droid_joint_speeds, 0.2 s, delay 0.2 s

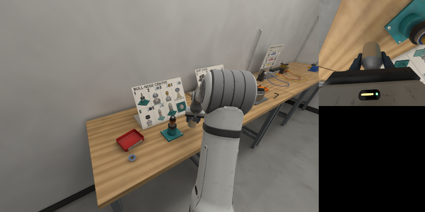R joints 24 21 104 1 36 -1, 587 -235 92, 30 -12 -95, 41 91 1, 56. Torso joints 455. Camera 11 128 609, 82 -20 -53, -24 -97 0

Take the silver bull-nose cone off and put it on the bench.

[0.00, 0.09, 0.07, 0.00, -0.16, 0.00, 0.58, 0.000]
